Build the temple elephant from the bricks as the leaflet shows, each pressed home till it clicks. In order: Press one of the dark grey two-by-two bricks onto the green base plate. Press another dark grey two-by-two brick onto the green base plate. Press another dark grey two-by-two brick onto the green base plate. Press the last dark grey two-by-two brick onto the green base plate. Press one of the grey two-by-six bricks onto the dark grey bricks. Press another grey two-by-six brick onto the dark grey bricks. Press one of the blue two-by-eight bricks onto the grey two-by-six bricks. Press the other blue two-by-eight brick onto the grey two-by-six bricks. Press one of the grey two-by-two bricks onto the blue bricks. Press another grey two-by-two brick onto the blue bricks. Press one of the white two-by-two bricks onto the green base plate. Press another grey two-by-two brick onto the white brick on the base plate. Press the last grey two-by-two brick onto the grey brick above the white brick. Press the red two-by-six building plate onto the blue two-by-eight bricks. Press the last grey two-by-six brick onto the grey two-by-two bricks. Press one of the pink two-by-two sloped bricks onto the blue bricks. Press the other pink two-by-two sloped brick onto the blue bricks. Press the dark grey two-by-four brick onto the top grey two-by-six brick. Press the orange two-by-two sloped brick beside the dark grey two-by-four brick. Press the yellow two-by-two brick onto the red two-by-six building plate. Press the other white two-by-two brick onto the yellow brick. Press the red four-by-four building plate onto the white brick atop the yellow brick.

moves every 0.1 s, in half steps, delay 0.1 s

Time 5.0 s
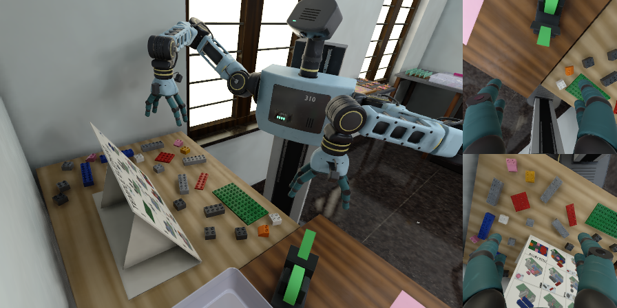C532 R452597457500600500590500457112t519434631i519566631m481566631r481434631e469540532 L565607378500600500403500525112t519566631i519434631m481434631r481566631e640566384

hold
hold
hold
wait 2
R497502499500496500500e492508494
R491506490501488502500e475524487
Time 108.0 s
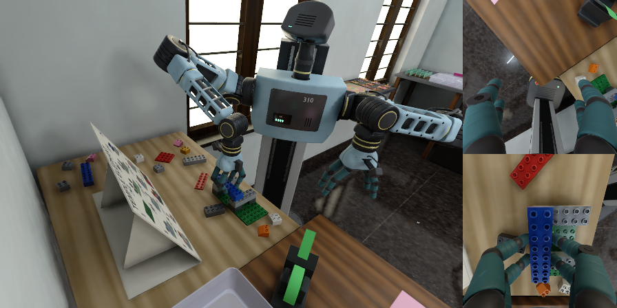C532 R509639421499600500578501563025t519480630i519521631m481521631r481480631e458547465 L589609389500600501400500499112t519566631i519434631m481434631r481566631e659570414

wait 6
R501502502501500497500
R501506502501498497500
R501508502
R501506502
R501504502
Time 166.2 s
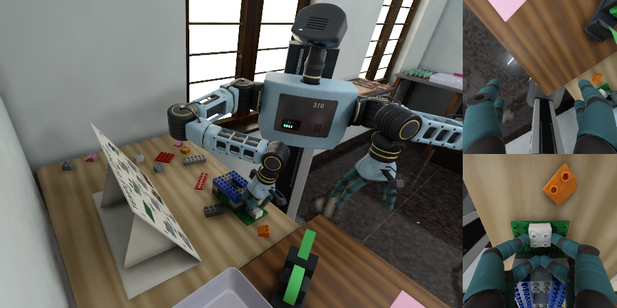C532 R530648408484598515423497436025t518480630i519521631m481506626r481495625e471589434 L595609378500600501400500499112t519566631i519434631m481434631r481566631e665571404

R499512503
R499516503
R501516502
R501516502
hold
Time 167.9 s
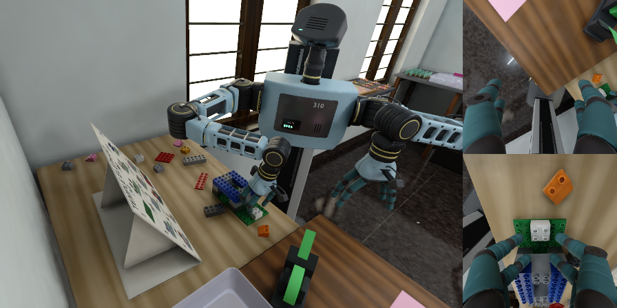C532 R531645408485598514423497436047t518468631i519531631m481523630r481477629e471588434 L595609378500600500400500499112t519566631i519434631m481434631r481566631e665571404

R531472471503500503500r500496501e540474468
R523484480
Rr500498500
hold
hold
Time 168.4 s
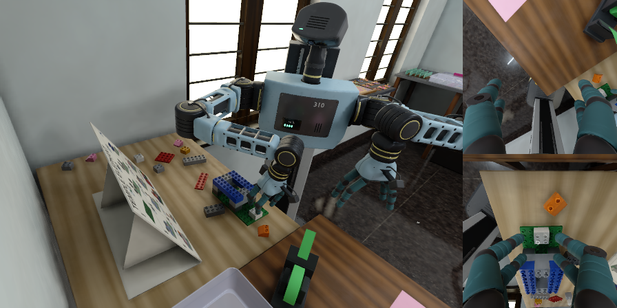C532 R536639402483597517423497436045t518469631i519531631m481530631r481470631e477584429 L595609378500600501400500499112t519566631i519434631m481434631r481566631e665570404

L499498503
R499490503e500490500 L501488502e497490499
R499474503e500472500 L501472502e497474499
R501454502e502456499 L501454502e497458499
R501442502e502446499 L499442503e497448499
R501438502e502444499 L499438503e497444499
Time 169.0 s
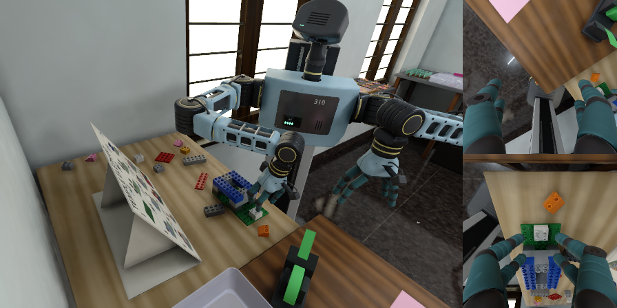C532 R536636402483597516423497436045t518469631i519531631m481530631r481470631e477580429 L595606378500600501400500499112t519566631i519434631m481434631r481566631e665566404

R499444503e502446499 L499444503e497446499
R499456503e502452499 L501456502e500452500
R499474503 L501474502
hold
hold
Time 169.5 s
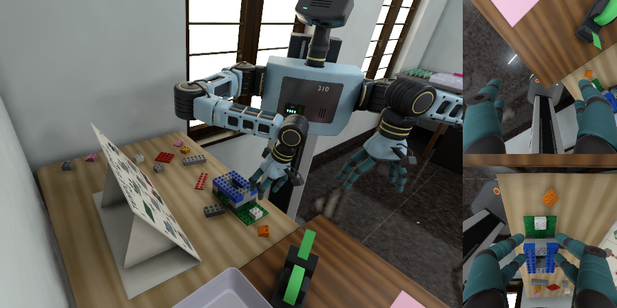C532 R536624402483597516423497436045t518469631i519531631m481530631r481470631e477569429 L595594378500600500400500499112t519566631i519434631m481434631r481566631e665555404

hold
R484496509500508500500
R465494522501518502500
R436492537503534501500
R411490549504550501500
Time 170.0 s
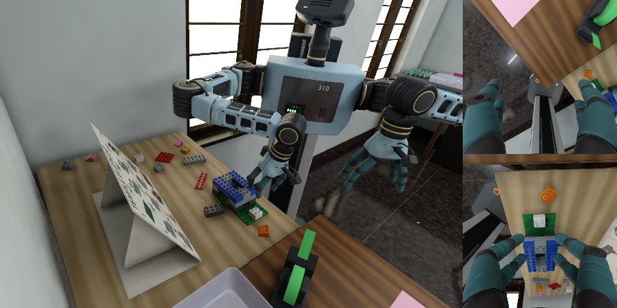C532 R533623404483597517420497440045t518469631i519531631m481530631r481470631e475568430 L595594378500600501400500499112t519566631i519434631m481434631r481566631e665555404

R387488561507568502500
R374486567507582502500
R373488568509590501500
R376488565509594501500
R382490558511596501500
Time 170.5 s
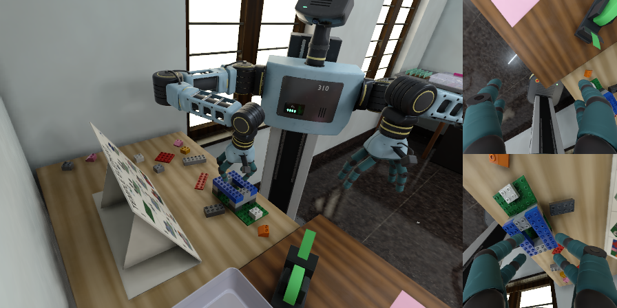C532 R510621417495596526401498486045t518469631i519531631m481530631r481470631e456568453 L595594378500600501400500499112t519566631i519434631m481434631r481566631e665555404

R387490555510596499500
R390492552510596499500
R392492551508596498500
R396494548507596496500
R399494545507596496500
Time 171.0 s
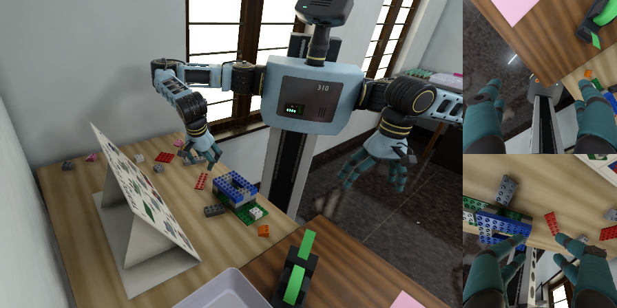C532 R486619429518594528417499556045t518469631i519531631m481530631r481470631e448567484 L595594378500600501400500499112t519566631i519434631m481434631r481566631e665555404

R401496544507596496500
R402496542505594494500
R404496541502594493500e526494588
R405496538502594493500e528500581
R407498538500596494500e532500574
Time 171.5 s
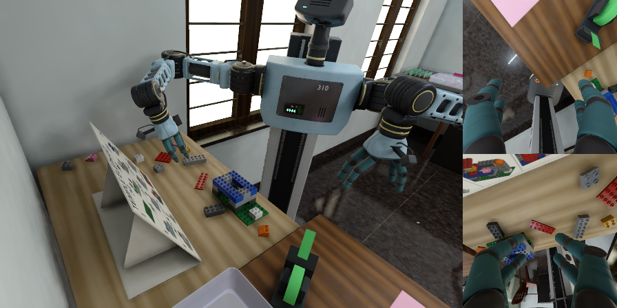C532 R464619438538592510476499597045t518469631i519531631m481530631r481470631e452564508 L595594378500600501400500499112t519566631i519434631m481434631r481566631e665555404

R406500536500594494500e531500564
R406502534498594494500e531500557
R407500532498594494500e531502553 L503500501
R407502530496596495500
R406502528494596495500
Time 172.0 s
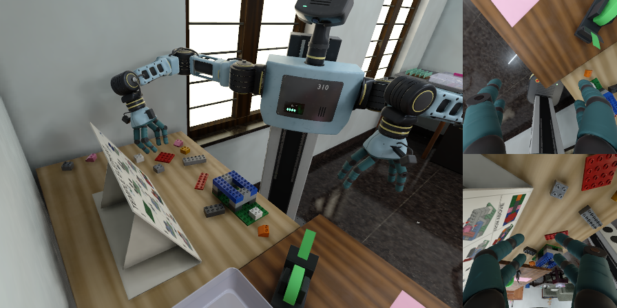C532 R443619445540589480547499588045t518469631i519531631m481530631r481469631e459565523 L595594378500600501400500499112t519566631i519434631m481434631r481566631e665555404

R405504526495596497500
R407504523495596497500e525500532
R405506520493596498500e521502525
R402508516492596501500e517498520
R399510513492596502500e510494512
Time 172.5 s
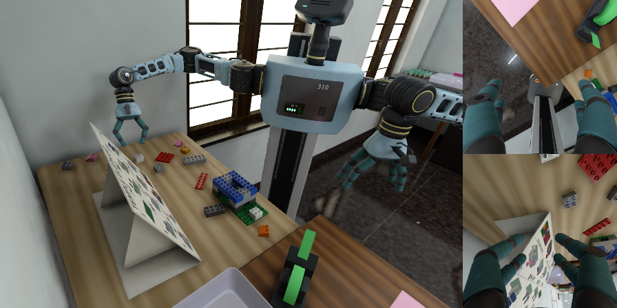C532 R421620450518587453594498533045t518469631i519531631m481530631r481469631e465564530 L595594378500600501400500499112t519566631i519434631m481434631r481566631e665555404

R398510509492596502500
R397512505492596502500
R391514501493596504500
R389518500494596506500e470470459
R382520498494596508500e461476443
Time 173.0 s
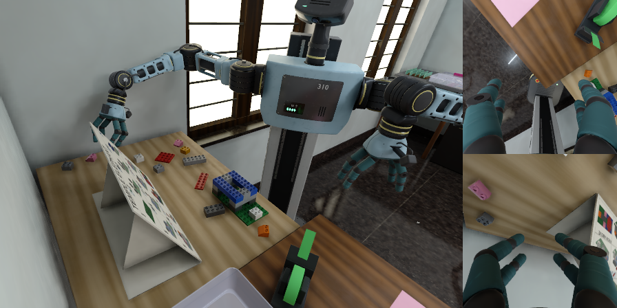C532 R397623453480584450592498461045t518469631i519531631m481530631r481469631e465561530 L595594378500600500400500499112t519566631i519434631m481434631r481566631e665555404

R374524498495596510500e453486425
R368530496495594510500e444504402
R370538495497588509500e447526391
R379544494497578509500
R409550497499560509500
